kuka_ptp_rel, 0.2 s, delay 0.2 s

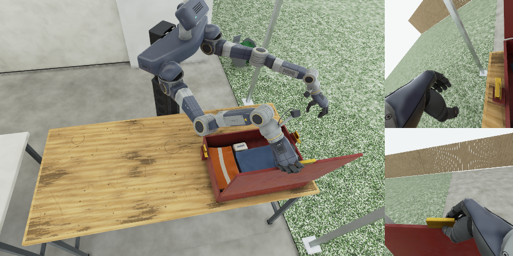R joints 23 89 -20 46 14 -74 67, 770 -362 505, 62 32 -71, 51 -86 5, 7, tips 15 35 124, 20 57 125, 5 57 125, -13 58 121, -28 61 110. L joints 3 91 -80 4 82 -54 -3, 797 200 264, 1 0 -100, -100 6 -1, 52, tips 15 -14 124, 21 -80 125, 4 -81 126, -12 -80 122, -28 -83 109. Torso joints 614. Base. Camera 624 -936 1262, -29 53 -80, 85 52 3

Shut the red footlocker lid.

R: PTP_REL {A1 0.24, A2 -3.13, A3 -1.02, A4 8.02, A5 -1.27, A6 -2.52, A7 0.67}
R: GRIP(0.0)
L: PTP_REL {A1 -0.08, A2 0.01, A3 0.01, A4 -0.12, A5 0.01, A6 0.01, A7 -0.04}
L: GRIP(52.0)
